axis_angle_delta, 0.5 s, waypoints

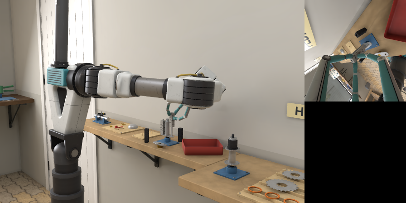R 491 -174 148, 14 72 -68, -91 -17 -37, 19, tips 0 -16 199, 12 8 199, -14 9 199. Camera -689 -1216 469, 70 70 -16, 71 -71 0

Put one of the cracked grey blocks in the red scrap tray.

position: 0.0 0.1 3.9; rotation: 0.97 -0.16 0.17 0.3; gripper: 0.1; thumb: 0.0 0.4 -0.1; index: -0.3 -0.3 -0.1; middle: 0.7 -0.6 -0.3
